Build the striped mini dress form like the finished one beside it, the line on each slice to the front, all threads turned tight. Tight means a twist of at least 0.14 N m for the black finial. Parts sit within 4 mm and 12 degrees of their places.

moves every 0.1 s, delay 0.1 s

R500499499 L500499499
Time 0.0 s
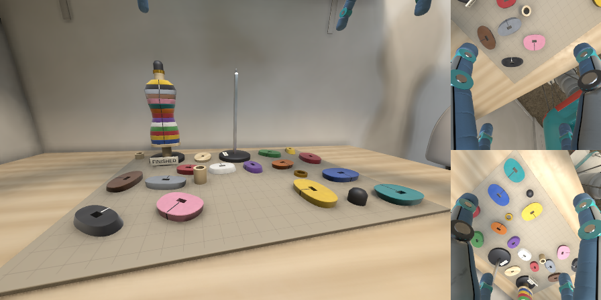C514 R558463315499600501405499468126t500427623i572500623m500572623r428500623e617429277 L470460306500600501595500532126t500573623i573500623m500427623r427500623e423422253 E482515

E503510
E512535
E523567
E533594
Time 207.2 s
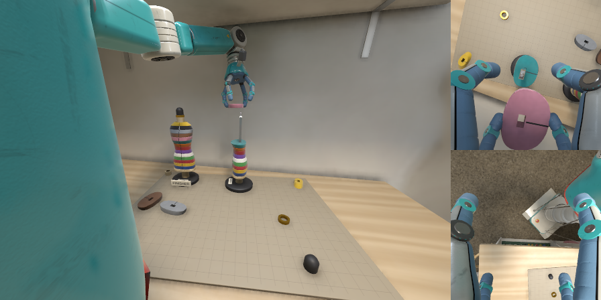C518 R578459214489594468436518575126t500427623i572500623m500572623r428500623e588422160 L508503390506594466443476422079t500546623i546500623m500453623r453500623e457467355 E556518

L501499487501502500500
L503499474502503501500m500524496
L503499470503503501500
L503500473503503500500
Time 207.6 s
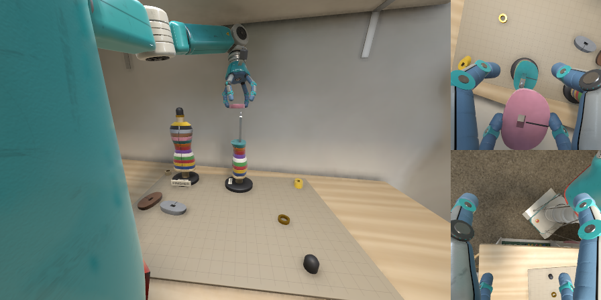C518 R578459214489594468436518575126t500427623i572500623m500572623r428500623e588422160 L509503384505594468441477423079t500546623i546500623m500453623r454500623e452467355 E556518

L502501481r525500495
L501503489500501500500
L500507495500501500500m500525496
L499510499
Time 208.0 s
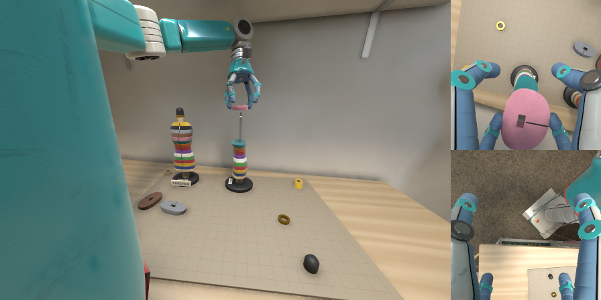C518 R578459214489594468436518575126t500427623i572500623m500572623r428500623e588422160 L510505376504595470438479424079t500546623i546500623m500453623r454500623e447466355 E556518

L499512500
L499511500
L499506499
hold
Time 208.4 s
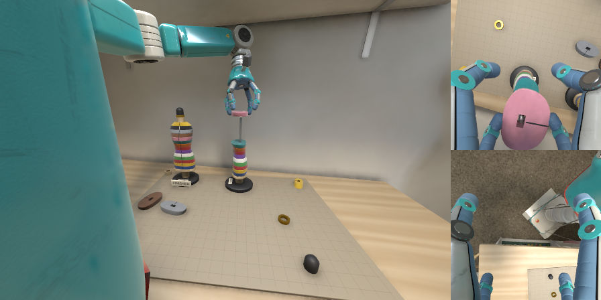C518 R578458214489594468436518575126t500427623i572500623m500572623r428500623e588422160 L510510376503595470438479424079t500546623i546500623m500453623r454500623e447468355 E556518

hold
L499490499m500526495
L499482501
L499481507499499500500
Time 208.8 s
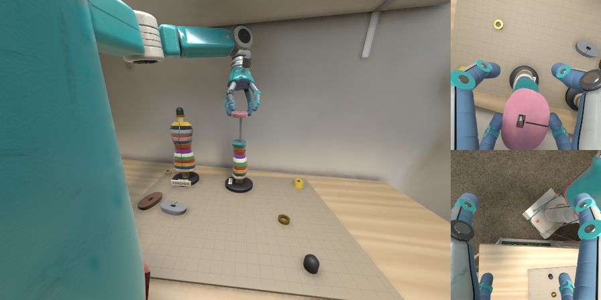C518 R578458214489594468436518575126t500427623i572500623m500572623r428500623e588422160 L510509376503595470438479424079t500546623i546500623m500453623r454500623e446468355 E556518

L498486513499498500500r526500495
L496492521498498500500
L495496526498497499500m500527495
L496498524498497499500
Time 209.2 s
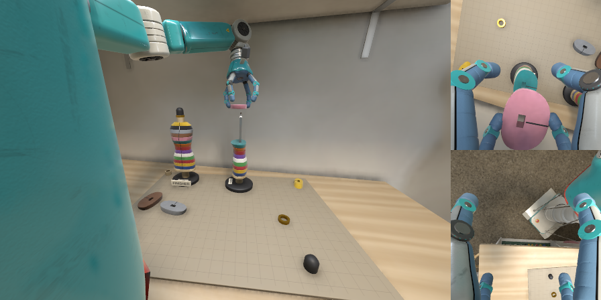C518 R578458214489594468436518575126t500427623i572500623m500572623r428500623e588422160 L509503382504595469440477423079t500546623i546500623m500453623r454500623e451467355 E556518

L497498518499498500500
L498499510
L498499503500499500500
hold
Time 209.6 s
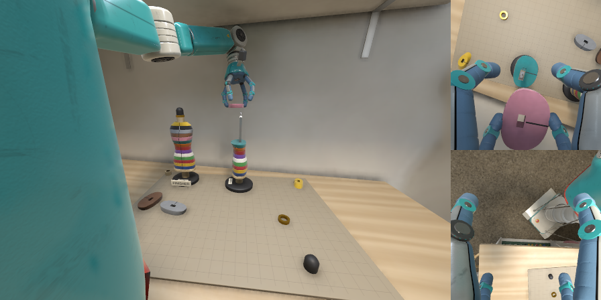C518 R578459214489594468436518575126t500427623i572500623m500572623r428500623e588422160 L508503390506594466442476422079t500546623i546500623m500453623r454500623e457467355 E556518

L499498499m500528495
hold
hold
hold
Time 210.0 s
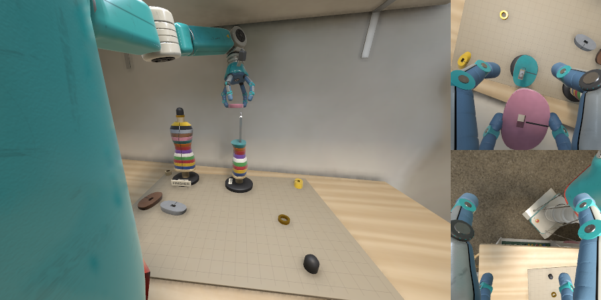C518 R578458214489594468436518575126t500427623i572500623m500572623r428500623e588422160 L508503390506594466443476422079t500546623i546500623m500453623r454500623e457467355 E556518

hold
L500498499
Lm500528495
hold
Lr527500495
L500499493501501500500
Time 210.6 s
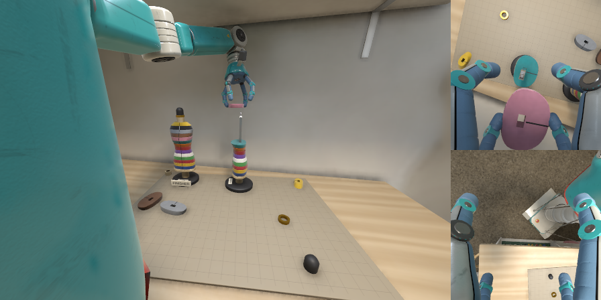C518 R578459214489594468436518575126t500427623i572500623m500572623r428500623e588422160 L508503390506594466443476422079t500546623i546500623m500453623r454500623e457467355 E556518

L502498480502502500500
L503499472502503501500m500529495e479495499
L503500472502503501500
L503501477
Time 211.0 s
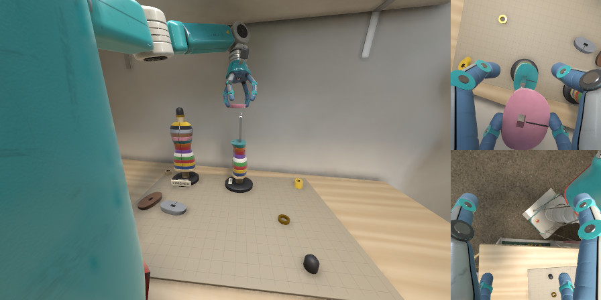C518 R578458214489594468436518575126t500427623i572500623m500572623r428500623e588422160 L509503383504595469441477423079t500546623i546500623m500453623r454500623e451466355 E556518

L502501485501501500500m500529494
L501504492
L500509497
L499512499
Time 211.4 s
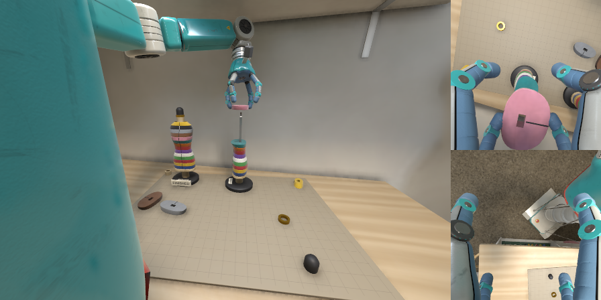C518 R578458214489594468436518575126t500427623i572500623m500572623r428500623e588422160 L511505376503596471439479424079t500546623i546500623m500454623r453500623e447466355 E556518

L499512500
L499508500m500529493
hold
Lr528500494
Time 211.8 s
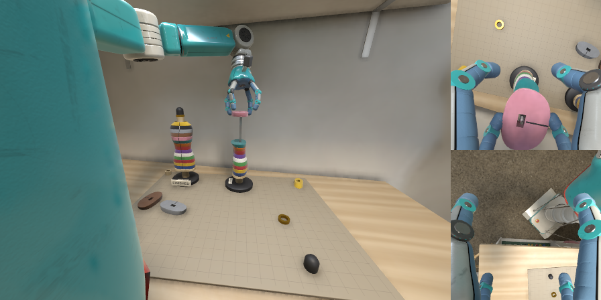C518 R578458214489594468436518575126t500427623i572500623m500572623r428500623e588422160 L511510376503595470439479424079t500546623i546500623m500454623r453500623e447467355 E556518

hold
hold
L499491500
L499483501
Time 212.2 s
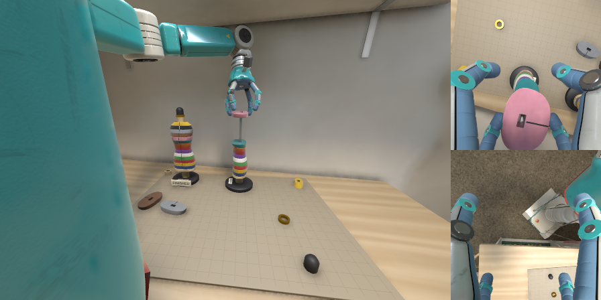C518 R578458214489594468436518575126t500427623i572500623m500572623r428500623e588422160 L511510376504596471439479424078t500546623i546500623m500454623r453500623e447467355 E556518

L499482506499500500500r529500494
L498486513498499500500m500528493
L496492521498498499500
L495496525498497499500
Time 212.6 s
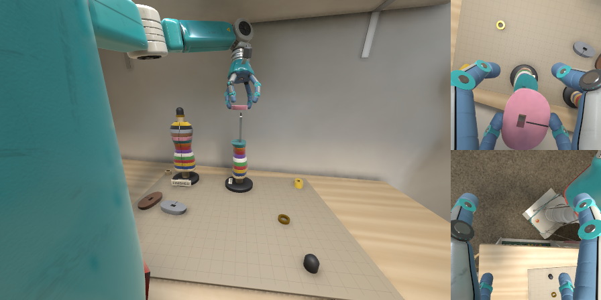C518 R578458214489594468436518575126t500427623i572500623m500572623r428500623e588422160 L510503380504595469440477423078t500546623i546500623m500454623r453500623e451466355 E556518

L495498524499497499500
L497499519499498499500
L498498510
Lr530500493
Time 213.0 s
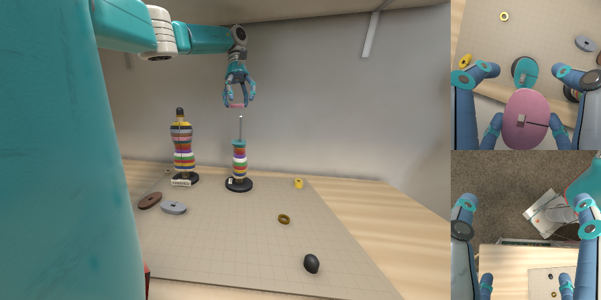C518 R578458214489594468436518575126t500427623i572500623m500572623r428500623e588422160 L508503389507594466442476422078t500546623i546500623m500454623r453500623e457467355 E556518

hold
hold
hold
L501502489501501501500
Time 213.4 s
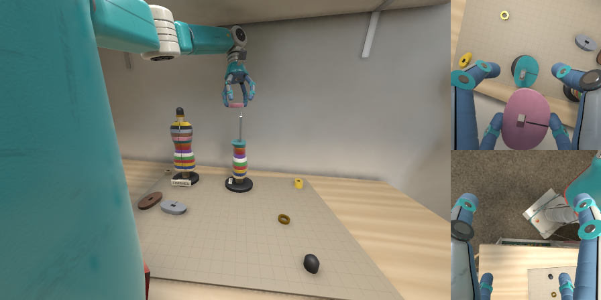C518 R578458214489594468436518575126t500427623i572500623m500572623r428500623e588422160 L508503390507594466442476422078t500546623i546500623m500454623r453500623e457466355 E556518

L502504477503503501500
L502503472503504501500
L502501474502503500500
L502501482501502500500
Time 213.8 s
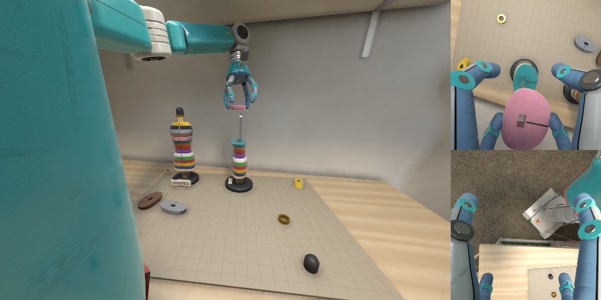C518 R578458214489594468436518575126t500427623i572500623m500572623r428500623e588422160 L509505382504595469440478423078t500546623i546500623m500454623r453500623e450467355 E556518

L501502490501501500500
L500506495r531500493
L499509498
L499506499
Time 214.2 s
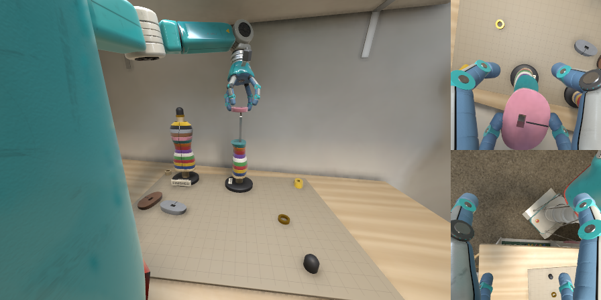C518 R578458214489594468436518575126t500427623i572500623m500572623r428500623e588422160 L510507377503596471438479424078t500546623i546500623m500454623r453500623e447467355 E556518

L499501500
hold
Lr531500492
hold
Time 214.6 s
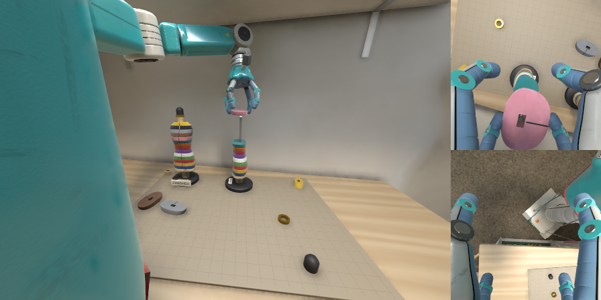C518 R578458214489594468436518575126t500427623i572500623m500572623r428500623e588422160 L510508377504596471438479424078t500546623i546500623m500454623r453500623e447468355 E556518

L500501499
L500504499
L500506500
L499505500m500529493
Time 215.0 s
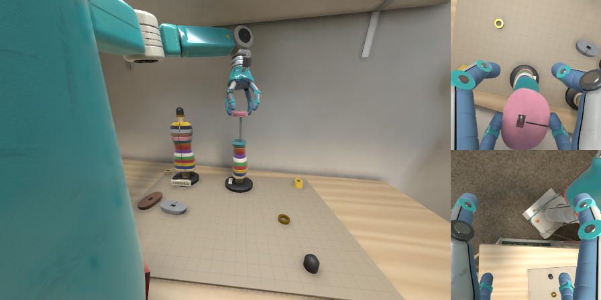C518 R578458214489594468436518575126t500427623i572500623m500572623r428500623e588422160 L510510377503596471438479424079t500546623i546500623m500453623r454500623e447468355 E556518

L499503500
hold
hold
L499498499
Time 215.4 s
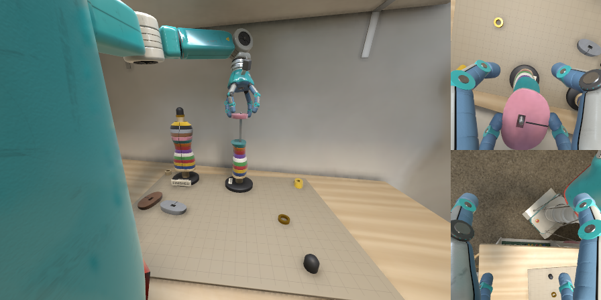C518 R578458214489594468436518575126t500427623i572500623m500572623r428500623e588422160 L510511377504596471438479424079t500546623i546500623m500453623r454500623e447469355 E556518

L499500499r530500493
L499506499503500500500m500530492
L499513498507500501500
L500514497512500502500
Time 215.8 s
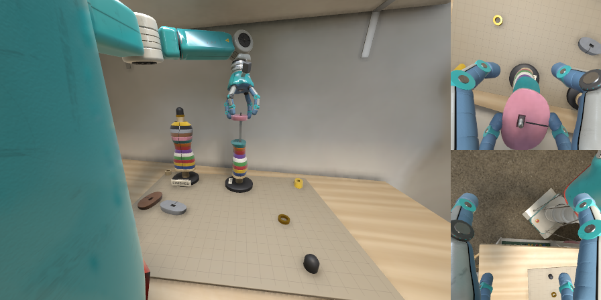C518 R578458214489594468436518575126t500427623i572500623m500572623r428500623e588422160 L510514377503597474438481423079t500546623i546500623m500453623r454500623e446469355 E556518

L500512496517500502500
L499512496518500502500
L499512497518500502500
L499513497518500502500m500530493
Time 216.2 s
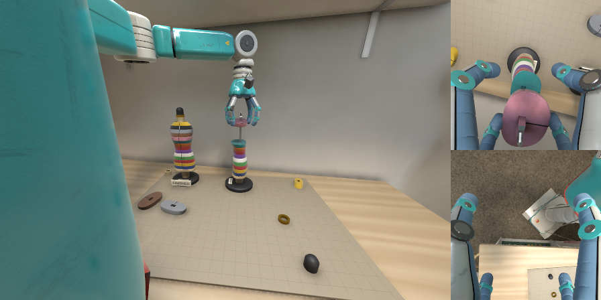C518 R578458214489594468436518575126t500427623i572500623m500572623r428500623e588422160 L510520376500600498439499421079t500546623i546500623m500453622r454500623e442468355 E556518

L500513497518500502500
L500513498518500502500
L499514498517500502500
L499520499512500501500e503504501
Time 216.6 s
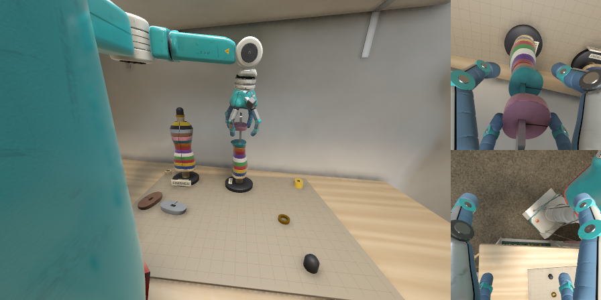C518 R578458214489594468436518575126t500427623i572500623m500572623r428500623e588422160 L510526376496596526438519423079t500546623i546500623m500454622r454500623e440469355 E556518

L499526499506500501500
L499525499500500500500m500530494r530500494
L499520499496500499500
L499511499
